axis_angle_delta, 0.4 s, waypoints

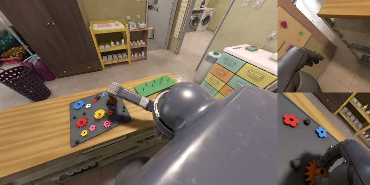R 537 -272 832, 0 0 -100, 95 -32 0, 13, tips 15 32 124, 23 60 125, 6 61 125, -10 40 60, -21 40 54. L 331 410 875, 0 0 -100, -87 -50 0, 96, tips 15 12 123, 21 -106 124, 4 -106 125, -13 -107 122, -28 -104 102. Base. Head -50 48. Camera 84 -60 1419, 43 -51 -74, -76 -65 0

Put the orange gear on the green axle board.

right position: -0.2 -0.5 5.2; gripper: 0.0; thumb: 0.0 0.8 -0.3; index: 0.0 -0.4 -0.1; middle: 0.0 -0.5 -0.2; ring: 0.0 0.1 -0.2; little: 0.0 0.0 -0.2
left position: 0.0 0.0 0.0
base: 0.0 0.0 0.0
